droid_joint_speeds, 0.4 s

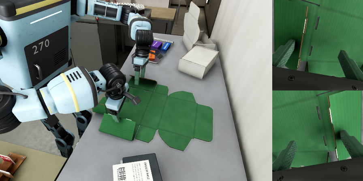R joints 92 31 -83 90 85 -78 54, 516 -105 71, 0 24 -97, 5 -97 -24, 90. L joints 90 35 -81 95 83 -78 62, 504 127 70, 2 -23 -97, 6 -97 23, 90. Torso joints 475. Base. Camera 756 -536 600, -29 70 -65, 92 39 1

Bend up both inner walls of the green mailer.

[0.12, 0.13, -0.01, 0.07, -0.01, -0.24, -0.03, 0.18, 0.12, 0.13, -0.01, 0.08, 0.01, -0.26, -0.02, 0.18, 0.000, 0.000, 0.000, 0.000]
